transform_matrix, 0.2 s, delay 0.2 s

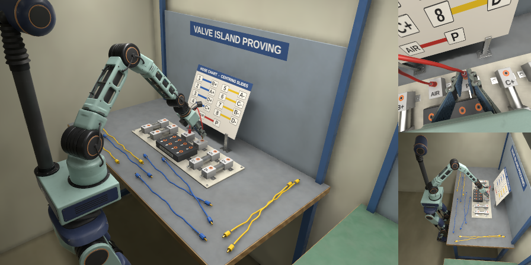R 681 130 98, 58 0 -82, 1 -100 1, 15. Base. Camera -257 -981 899, 56 67 -48, 77 -63 2
matrix: 0.818 0.011 0.575 0.681 0.014 -1.000 0.000 0.130 0.575 0.008 -0.818 0.098; gripper: 0.015
base: 0.000 0.000 0.000

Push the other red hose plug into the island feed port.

matrix: 0.810 0.009 0.586 0.681 0.014 -1.000 -0.003 0.131 0.586 0.011 -0.810 0.087; gripper: 0.000
